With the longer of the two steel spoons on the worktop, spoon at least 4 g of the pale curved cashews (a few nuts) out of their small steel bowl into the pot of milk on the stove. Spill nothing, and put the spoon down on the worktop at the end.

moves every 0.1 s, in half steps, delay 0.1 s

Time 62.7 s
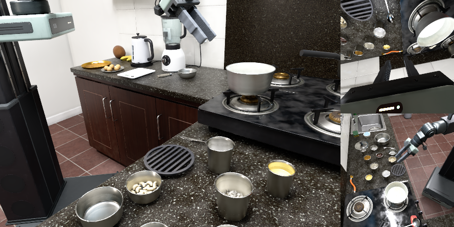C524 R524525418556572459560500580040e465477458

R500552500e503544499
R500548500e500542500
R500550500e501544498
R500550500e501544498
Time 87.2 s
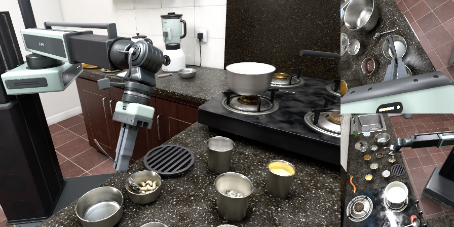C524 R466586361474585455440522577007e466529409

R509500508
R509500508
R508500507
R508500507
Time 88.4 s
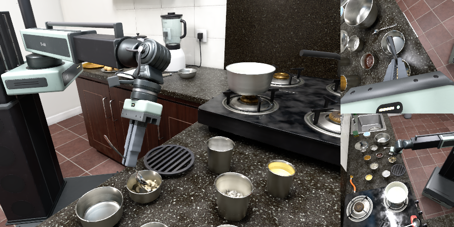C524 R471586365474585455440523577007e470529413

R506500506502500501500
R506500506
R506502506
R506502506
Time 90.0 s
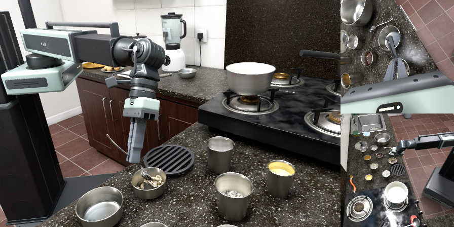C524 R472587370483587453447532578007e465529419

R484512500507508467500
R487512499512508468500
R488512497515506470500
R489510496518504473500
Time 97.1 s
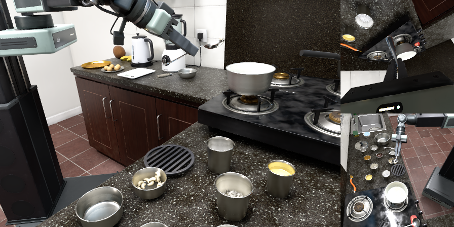C524 R516530412569561538456495590007e453489406

R576522565485490505500
R574524564482490508500
R569528556477488508500
R561528547474484506500
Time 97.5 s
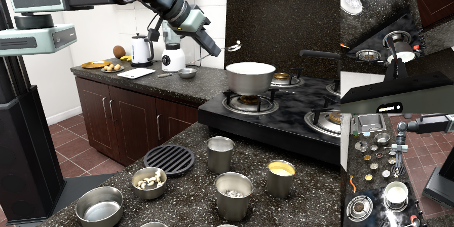C524 R533535426563569536449502586007e472489419

R541524528472482500500
R523518513471480497500
R513510505471480495500
R513506501470480492500
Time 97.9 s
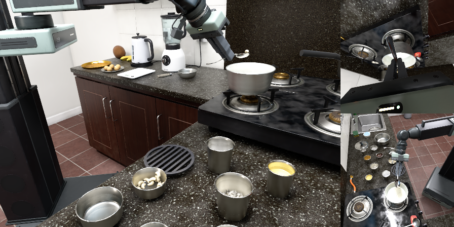C524 R543541433558577529437519576007e484489429

R513506501470480492500
R512506500470482492500
R510504499468484491500
R509502501467484493500
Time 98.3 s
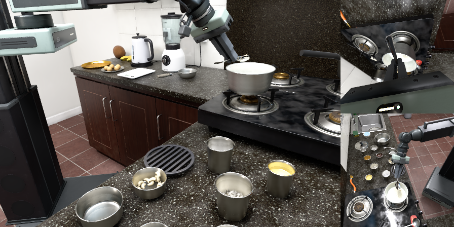C524 R546542433558579520429538559007e486489434

R509502501468484495500
R507500500466486494500
R506498501466488494500
R503496502466490494500
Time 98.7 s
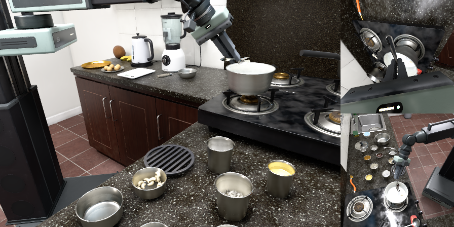C524 R548542433560580507425553539007e486489442

R503494502465490496500
R502492504464490498500
R504490505465490501500
R505488507465490501500
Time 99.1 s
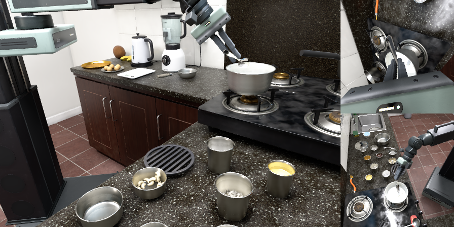C524 R548541434562578491424563517007e484489452

R505486507464492502500
R504486509466494503500
R503484511465494505500
R504484514465494508500
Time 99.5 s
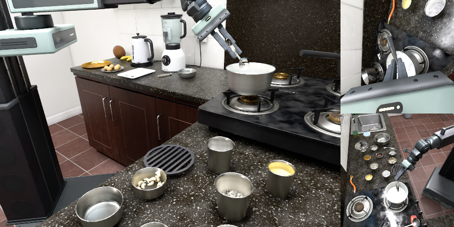C524 R549539435562574474423563495007e485489463

R507486516466494511500
R510486515467496513500
R511486518468496516500
R511486520469498517500
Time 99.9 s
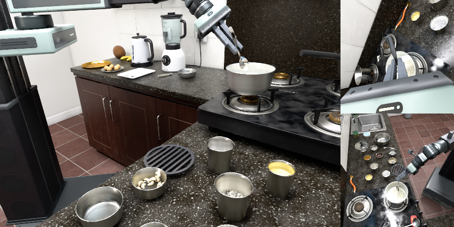C524 R551536438558569458419553475007e488489475

R512486519468498519500
R514486520468498519500
R516486521470500520500
R518484522471502522500
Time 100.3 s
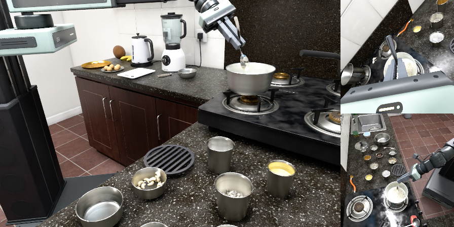C524 R554533443550565443413534463007e496489487

R519482520473504523500
R519482520474504524500
R514484515481502521500
R512488511487502515500
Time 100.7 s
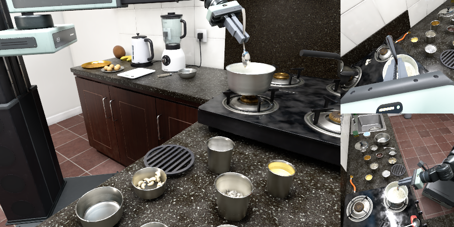C524 R558529447537559429409509460007e508489499

R506492506493502508500
R502498501
hold
hold
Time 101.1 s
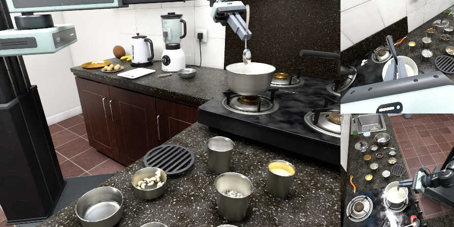C524 R559528449532557424408500461007e513489503

hold
R495500497504498493500
R488500493508498486500
R480500491513496477500
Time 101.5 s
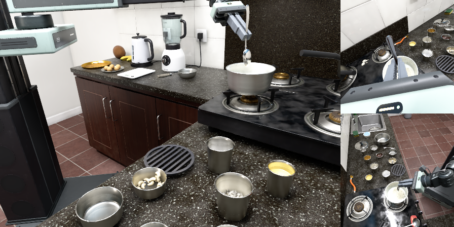C524 R559528449534557425408503461007e511489502

R477498487517496471500
R474494485518496469500
R474492485518496469500
R477488484518498469500
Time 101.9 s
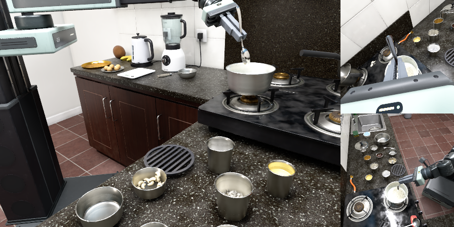C524 R554528446547557433412526460007e498489495

R478486483518498469500
R479484484520498470500
R478482483520500470500
R478480483521502471500
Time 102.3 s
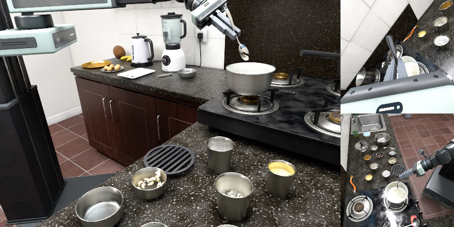C524 R549525442562553442422551464007e484489488

R479480484521502471500
R480480479521504471500
R478482471522508474500
R473498443520514486500
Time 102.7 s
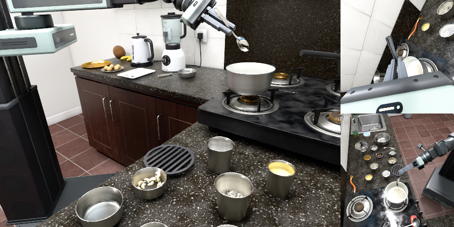C524 R545521438572547449435572476007e473489481

R466514415518520497500
R461520408519522499500
R456518419521522496500
R455510442523518488500
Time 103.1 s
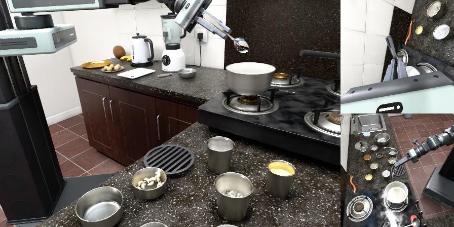C524 R538523422569550447439579495007e469489469

R460504465526514483500
R465506477529512482500
R471508483530512485500
R475510488531514486500
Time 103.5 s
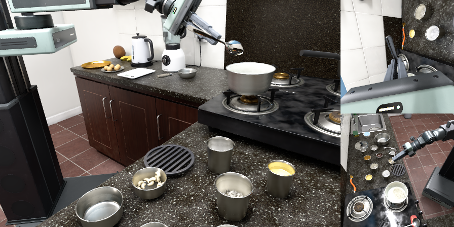C524 R529524413568553449449584518007e461489460

R475512490531514486500
R479512492532512488500
R480514495532514488500
R482514499532514488500
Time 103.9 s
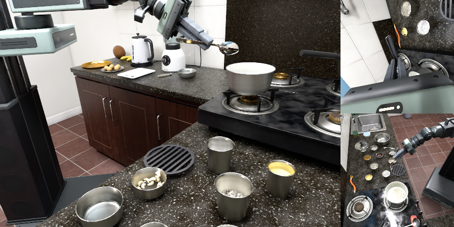C524 R523527411569557456461582543007e456489454

R483514502531514490500
R485514503531516490500
R485514505530518492500
R487514506530518492500
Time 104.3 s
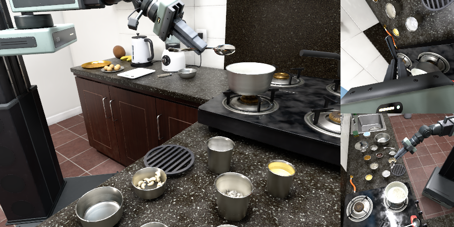C524 R520530411569561462474571566007e453489451

R486514508532518493500
R488514509530518492500
R489514512529518494500
R489514512530520496500
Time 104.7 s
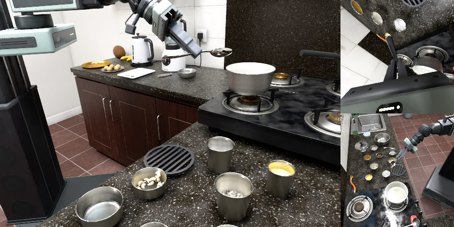C524 R517533413568565467488555583007e451489450

R490514513530520496500
R489516515530522496500
R491516516529522498500
R491516516529522498500
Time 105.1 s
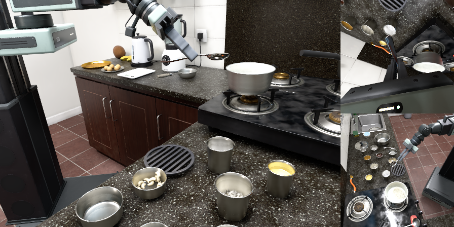C524 R514536415565570471504535594007e450489450

R491516516528524500500
R491516516525526501500
R493516517525526501500
R491516516524526502500
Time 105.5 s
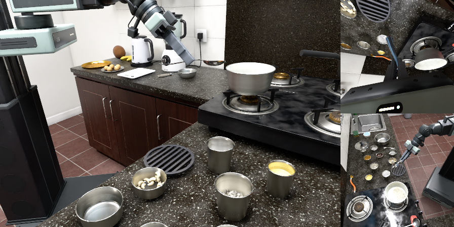C524 R512540419561575475522515596007e451489451

R492516514523528504500
R493518512523528504500
R493518512522530506500
R494516510518530506500
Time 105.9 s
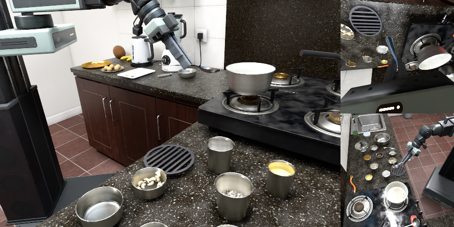C524 R511543422554581477542498591007e454489452

R492516509515532506500
R492514507511534509500
R493512505507534508500
R491508504502534508500
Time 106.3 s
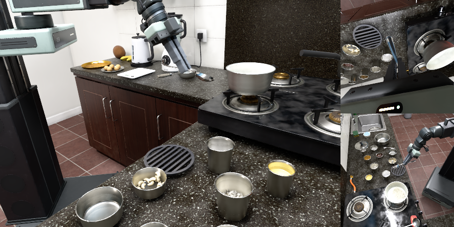C524 R509547424544586474563491577007e458489455

R490506501500536507500
R486502492497536505500
R482498483495536504500
R475494472495536501500
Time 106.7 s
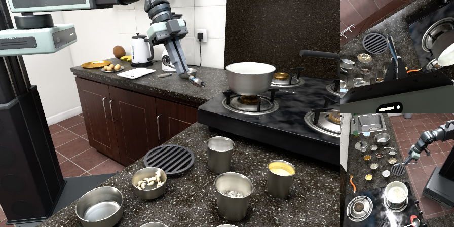C524 R507548424531588464582495557007e464489460

R471494462493536500500
R468492456494536499500
R468492451495536497500
R465490445493536496500
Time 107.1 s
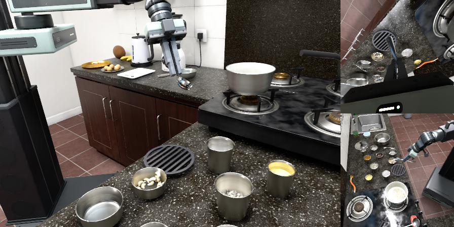C524 R500547416519586453594497533007e466489460

R465490441494536494500
R464488438492534493500
R464488435492534493500
R464488435493534492500
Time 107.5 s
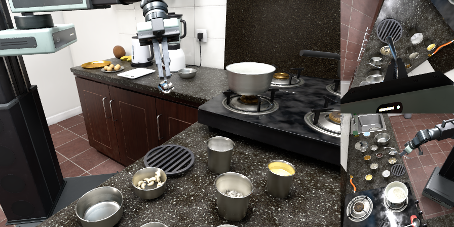C524 R493545403509583445600493506007e465489453

R464490435493534492500
R471490446495528493500
R479492460494520494500
R489496482497510498500
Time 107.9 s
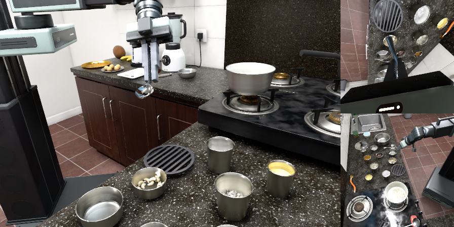C524 R485543389500581441598487482007e465489444

R498498496
R500498500
R500498500500500500500
R500500500
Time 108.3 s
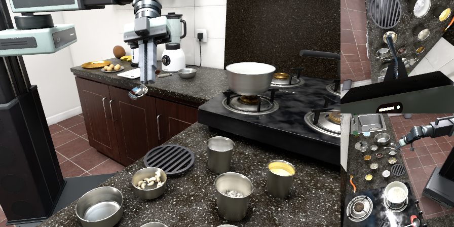C524 R484543387498580439597486478007e465489442

R502506501e500508500
R500520500e500520500
R500536500e500534500
R500548500e499542497
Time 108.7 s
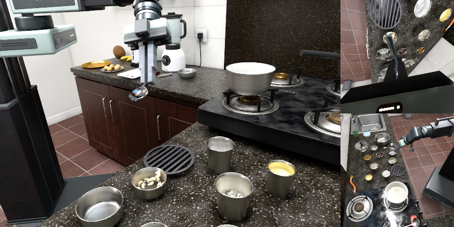C524 R484544387498580439597485478007e465491442

R500556500e500544493
R500554500e499544495
R500552500e499544497
R500550500e498544499
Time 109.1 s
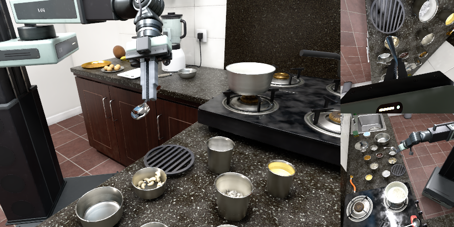C524 R484555387498581441597486478007e465501442

R500550500e498542499
R500550500e498544499
R500550500e500544500
R500546500e499544502
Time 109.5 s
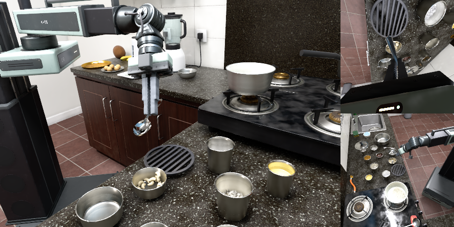C524 R484565387498581441597486478007e465511441

R500534500e498542508
R500518500e499524506
Re499506502
hold
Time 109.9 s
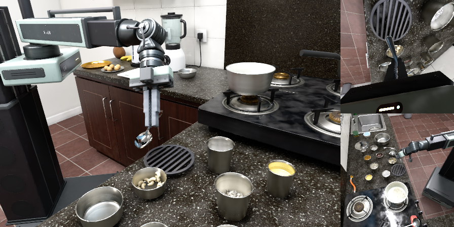C524 R484572387498579439597485478007e465519442

R499500502
hold
R500500500
R502504501502500497500
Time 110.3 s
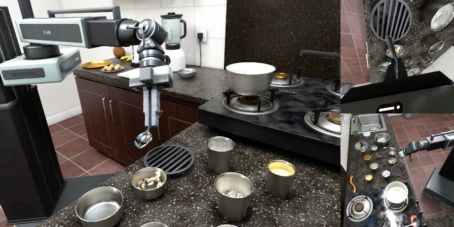C524 R484572387498580440597485478007e465519442

R503510502508500491500
R503518502513498485500
R503522502519498479500
R503522502522498474500
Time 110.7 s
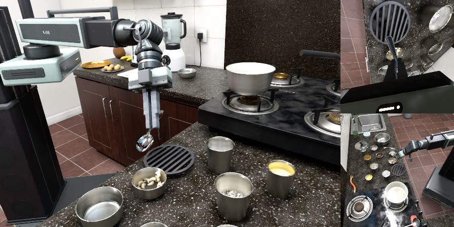C524 R485575387504583444596481478007e462519440

R502518501525498473500
R503514499525500473500
R501510498524500475500
R499506497524502475500
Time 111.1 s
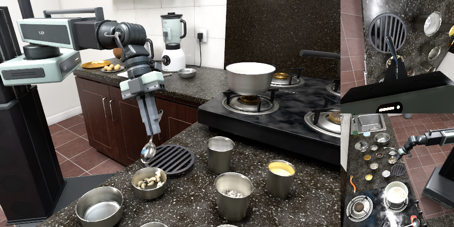C524 R485579388521589460590466474007e452519431

R499502497526504476500
R500498496526504478500
R501496494527506481500
R501494491529508482500
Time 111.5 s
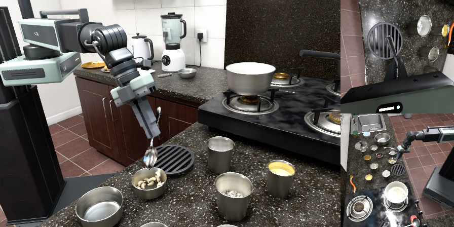C524 R485579387537590477583457464007e444519421

R500492488531508483500
R499492486531508486500
R499492486532510488500
R500492484532510493500
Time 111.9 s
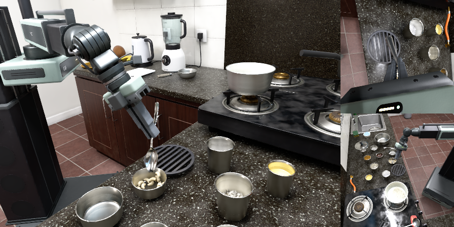C524 R485578384547588495574457449007e439519408

R502492480533510496500
R503492479533510498500
R503492479534510501500
R502492480529508503500
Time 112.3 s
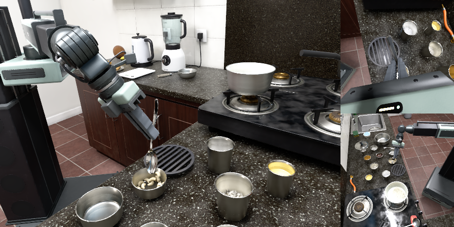C524 R486576380551585513568469434007e438519393

R503494483521504503500
R502496492512502503500
hold
R500500500
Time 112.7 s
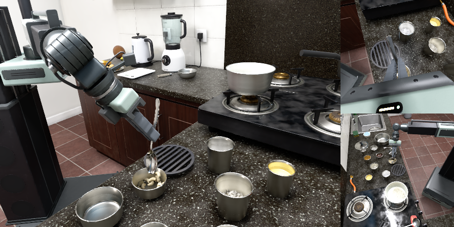C524 R486575377550583525566483427007e440519382

hold
hold
hold
hold
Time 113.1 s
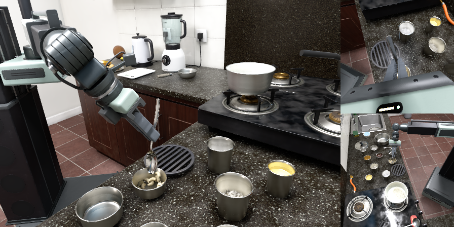C524 R486575377549583525566483427007e440519382

R500502500
hold
R500504500
R500504500
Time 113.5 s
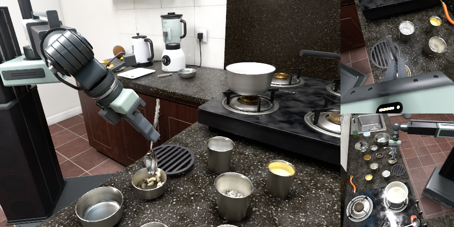C524 R486575377550583525566483427007e440519382

R500504500
R500506500
R500508500
R500508500
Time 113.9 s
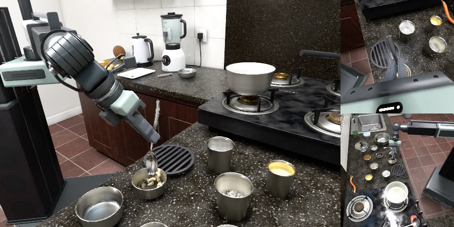C524 R486576377550583525566483427007e440520382

R500508500
R500508500
R500508500
R500508500
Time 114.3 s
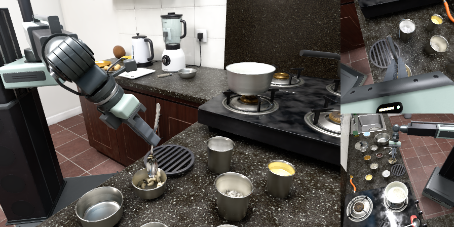C524 R486578377550583525566483427007e440522382

R500510500
R500510500
R500510500
R500510500
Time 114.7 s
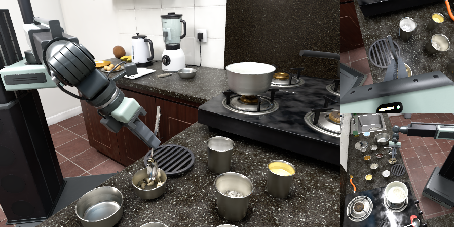C524 R486580377550583525566483427007e440524382

R500510500
R500510500
R500510500
R500510500
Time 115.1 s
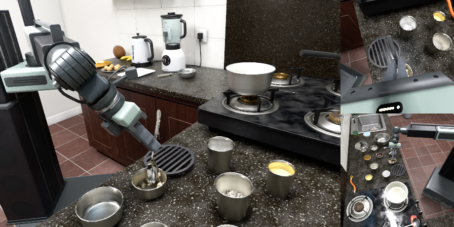C524 R486583377550583525566483427007e440527382

R500508500
R500508500
R500508500
R500508500
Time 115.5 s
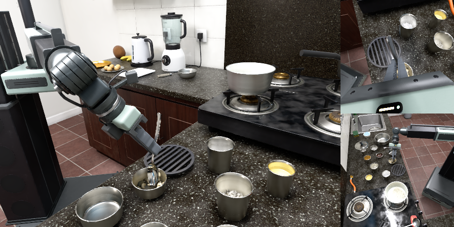C524 R486585377550583525566483427007e440529382

R500508500
R500500500e500498500
R499498497
R501498498
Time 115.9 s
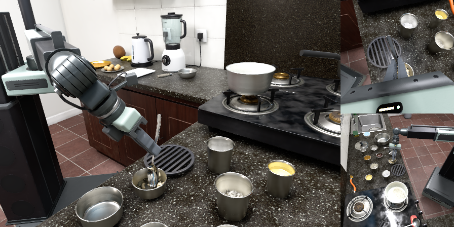C524 R486585377550583525566482427007e440530382

hold
hold
hold
hold
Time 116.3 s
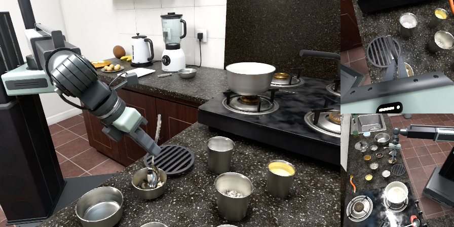C524 R486585377550583525566482427007e440530382

hold
R500502500
hold
hold
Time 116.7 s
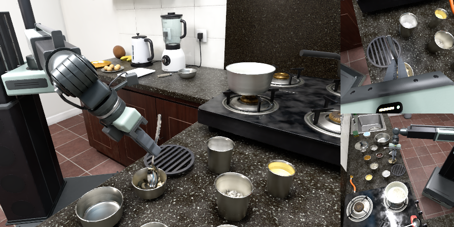C524 R486585377550583525566482427007e440530382

hold
hold
hold
hold
